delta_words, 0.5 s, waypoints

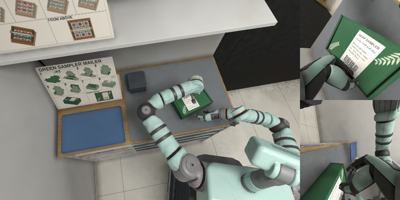R 291 929 298, -32 78 54, -91 -9 -41, 34, tips 13 16 105, 18 62 106, 3 63 105. L 198 967 429, -59 81 -4, -70 -53 -47, 6, tips 13 -25 104, 13 -52 105, 5 -36 62. Base. Camera 1060, 0 93 38, 100 0 0

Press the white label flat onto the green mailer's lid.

R left 1 down 1 away 1 tipaway 0 open 1t500500500i500500500m500500500 L left 8 down 4 near 4 tipaway 0 open 4t500500501i499491502m500500500 B500500500
